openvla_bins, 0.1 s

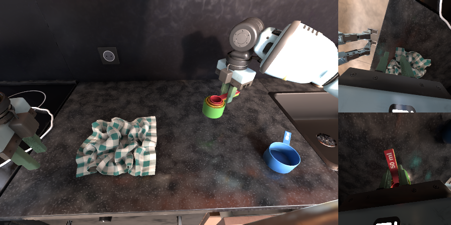R 202 -55 552, 0 71 70, 47 62 -63, 18. L -296 96 345, 0 72 69, -21 -68 70, 32. Base. Head -12 44. Camera 1379, 0 -72 -69

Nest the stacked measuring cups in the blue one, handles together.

144 134 121 129 117 118 21 128 128 128 128 128 128 74 128 128 128 128 128
